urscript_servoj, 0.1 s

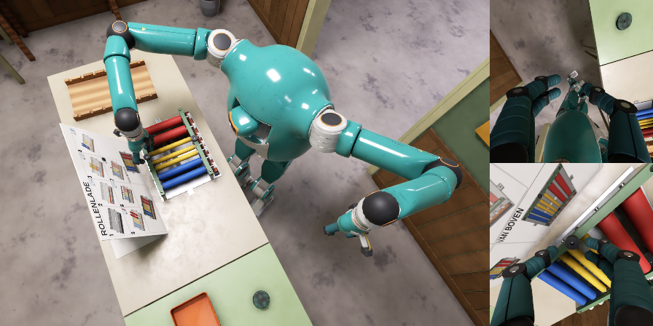R joints 95 71 -81 110 -83 81 30, 447 -227 100, 0 0 -100, -88 -48 0, 41, tips 0 -29 146, 12 28 147, -12 28 146. L joints 111 124 -71 119 -61 110 -15, 255 448 310, 1 0 -100, 76 -65 1, 32, tips 0 25 145, 12 -24 147, -12 -24 147. Torso joints 469. Base. Camera 602 333 1147, -34 -24 -91, -68 73 7
servoj([1.6554, 1.2421, -1.4123, 1.9165, -1.4566, 1.4059, 0.5238]) # right
rq_move(173) # right
set_thumb([0.000, -0.029, 0.146]) # right
set_index([0.012, 0.028, 0.147]) # right
set_middle([-0.012, 0.028, 0.146]) # right
servoj([1.9453, 2.1637, -1.2388, 2.0812, -1.0580, 1.9148, -0.2684]) # left
rq_move(191) # left
set_thumb([0.000, 0.025, 0.145]) # left
set_index([0.012, -0.024, 0.147]) # left
set_middle([-0.012, -0.024, 0.147]) # left
set_torso([0.469])
set_base([0.000, 0.000, 0.0000])

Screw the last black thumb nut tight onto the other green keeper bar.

servoj([1.7219, 1.2919, -1.3627, 1.9620, -1.3762, 1.4874, 0.5395]) # right
rq_move(134) # right
set_thumb([0.000, -0.039, 0.145]) # right
set_index([0.012, 0.037, 0.147]) # right
set_middle([-0.012, 0.037, 0.146]) # right
set_thumb([0.000, 0.025, 0.146]) # left
